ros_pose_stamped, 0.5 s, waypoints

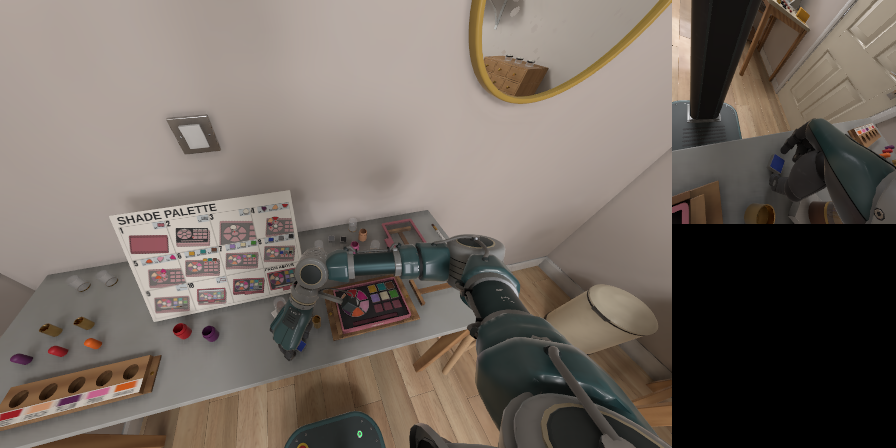R 318 33 21, 0 1 -100, -72 70 0, 20, tips 15 22 124, 15 72 126, 7 44 74, -10 40 66, -21 39 59. Base. Camera 132 -20 628, 68 -15 -72, -22 -98 0
pose: {position: {x: 0.3178, y: 0.0326, z: 0.0209}, orientation: {x: -0.389, y: 0.921, z: 0.002, w: 0.003}}
gripper: {position: 0.0205}
thumb: {thumb_x: 0.0154, thumb_y: 0.0223, thumb_z: 0.1244}
index: {index_x: 0.0154, index_y: 0.0716, index_z: 0.1257}
middle: {middle_x: 0.0067, middle_y: 0.0439, middle_z: 0.0737}
ring: {ring_x: -0.0098, ring_y: 0.0399, ring_z: 0.0658}
little: {little_x: -0.0212, little_y: 0.0390, little_z: 0.0593}
base: {forward: 0.0000, left: 0.0000, turn_left: 0.000}

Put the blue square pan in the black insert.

pose: {position: {x: 0.3175, y: 0.0326, z: 0.0147}, orientation: {x: -0.389, y: 0.921, z: 0.002, w: 0.003}}
gripper: {position: 0.0201}
thumb: {thumb_x: 0.0156, thumb_y: 0.0222, thumb_z: 0.1243}
index: {index_x: 0.0153, index_y: 0.0717, index_z: 0.1257}
middle: {middle_x: 0.0067, middle_y: 0.0439, middle_z: 0.0738}
ring: {ring_x: -0.0099, ring_y: 0.0403, ring_z: 0.0660}
little: {little_x: -0.0209, little_y: 0.0390, little_z: 0.0593}
base: {forward: -0.0004, left: 0.0003, turn_left: -0.001}
